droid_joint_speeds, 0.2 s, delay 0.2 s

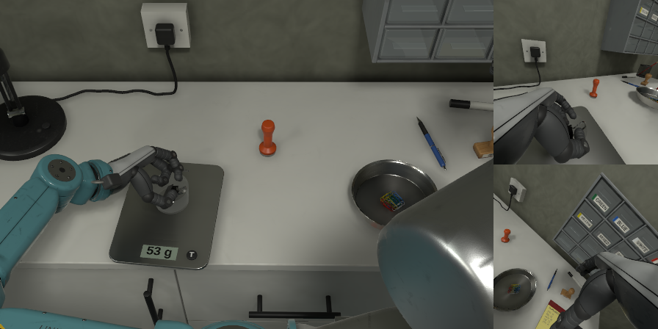R joints 132 36 -76 115 87 -101 77, 480 -120 301, 0 0 -100, 100 0 0, 96, tips 15 -12 123, 21 106 124, 4 106 125. L joints 81 86 -84 97 144 -40 -16, 505 353 56, -10 -72 -69, -99 14 0, 11, tips 17 -28 107, 18 -65 108, 6 -43 72. Torso joints 180. Camera -60 216 820, 63 2 -78, 2 -100 -1

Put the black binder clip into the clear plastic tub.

[0.00, 0.00, 0.00, 0.01, 0.00, 0.00, 0.00, 0.00, 0.000, 0.000, 0.000, 0.000, 0.000, 0.000, 0.000, 0.000, 0.000, 0.12, 0.08, 0.11, 0.10, -0.18, -0.12, 0.29, 0.88, 0.000, 0.005, -0.003, -0.003, -0.005, 0.000, 0.000, 0.001, 0.007, 0.000]
